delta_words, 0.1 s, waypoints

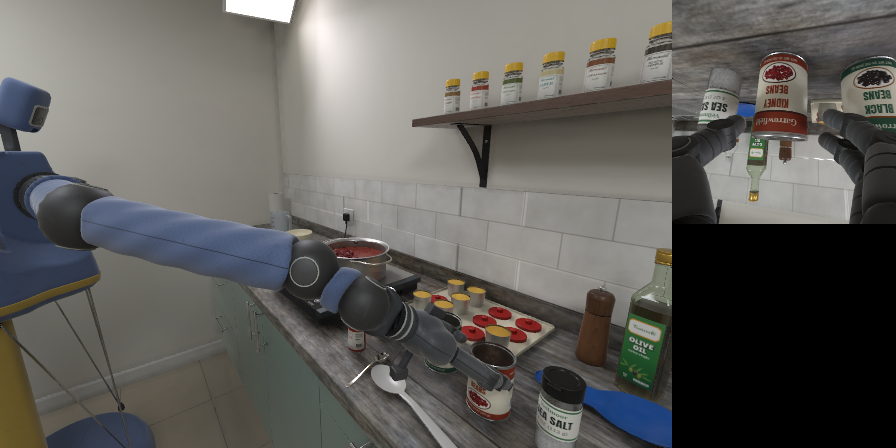R 240 362 477, 78 57 26, -32 0 95, 88, tips 0 -56 177, 15 54 178, -15 54 178. Base. Camera 468, -1 22 98, 100 3 0

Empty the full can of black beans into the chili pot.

R left 30 up 46 away 9 tipaway 1 open 1t500500500i500500500m500500500 B500500500
